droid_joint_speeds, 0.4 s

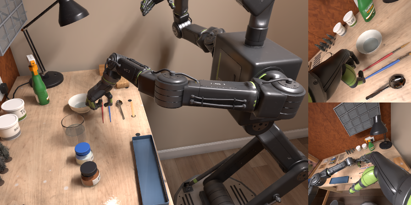R joints 50 77 24 121 114 -96 89, 292 -286 396, 18 84 -52, 96 -26 -9, 96, tips 15 -12 123, 21 106 124, 4 106 125, -13 107 122, -28 104 102. L joints 94 -11 -98 58 69 -73 74, 561 -143 43, -10 0 -99, -99 0 10, 13, tips 17 -27 107, 17 -67 107, 6 -44 74, -10 -40 66, -22 -39 60. Torso joints 376. Camera 521 726 651, -17 -81 -57, -98 21 0

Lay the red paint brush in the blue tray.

[-0.01, -0.01, 0.01, 0.00, -0.01, -0.01, 0.00, 0.00, 0.000, 0.000, 0.000, 0.000, 0.000, 0.000, 0.000, 0.000, 0.000, 0.000, 0.000, 0.000, 0.000, 0.000, 0.000, -0.08, -0.02, 0.06, -0.04, -0.10, -0.01, -0.02, 0.87, 0.000, 0.000, 0.000, 0.000, 0.000, 0.000, 0.000, 0.000, 0.000, 0.000, 0.000, 0.000, 0.000, 0.000, 0.000, 0.002]
